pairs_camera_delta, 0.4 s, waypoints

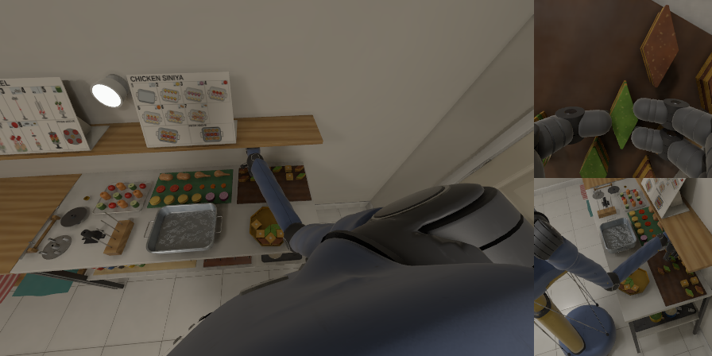R -78 -6 1169, 0 62 79, -44 -71 55, 19, tips 0 -22 158, 15 19 160, -15 20 160. Base. Head -29 52. Camera 948, 0 -62 -79

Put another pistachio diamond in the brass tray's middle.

position x=+0 y=-1 z=-2 grip=-17 thumb thumb_x=+0 thumb_y=+5 thumb_z=-1 index index_x=+0 index_y=-5 index_z=-1 middle middle_x=+0 middle_y=-5 middle_z=-2 | base forward=+0 left=+0 turn_left=+0.0 | head pan=+0.1 tilt=+0.0
